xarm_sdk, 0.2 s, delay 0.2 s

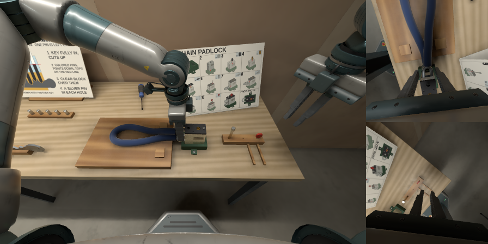R 410 -338 202, 0 0 -100, -87 -49 0, 22. L 450 6 82, 0 -6 -100, 100 -3 1, 54. Base. Head 0 50. Camera 132 -2 519, 64 0 -77, 0 -100 0
right.set_servo_cartesian([409.7, -338.4, 201.9, -179.8, -0.1, -60.9])
right.set_gripper_position(144)
left.set_servo_cartesian([450.0, 5.9, 81.6, 179.7, 3.2, 88.3])
left.set_gripper_position(361)
base.move(0.0, 0.0, 0.0)
head.move(0.0, 50.0)

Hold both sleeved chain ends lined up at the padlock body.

right.set_servo_cartesian([423.0, -298.6, 187.7, -179.8, -0.1, -60.9])
right.set_gripper_position(242)
left.set_servo_cartesian([447.7, 37.6, 110.8, 179.8, 2.5, 85.3])
